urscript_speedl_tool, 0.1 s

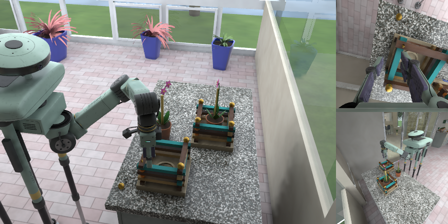R -68 780 775, 1 100 0, -8 0 100, 41. Base. Camera 967, 0 59 81, 100 0 0

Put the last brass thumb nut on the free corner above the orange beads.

speedl(in_tool([0.176, 0.045, 0.078, 0.00, 0.00, -1.28]), a=5)
rq_move(168)
set_base([0.000, 0.000, 0.00])
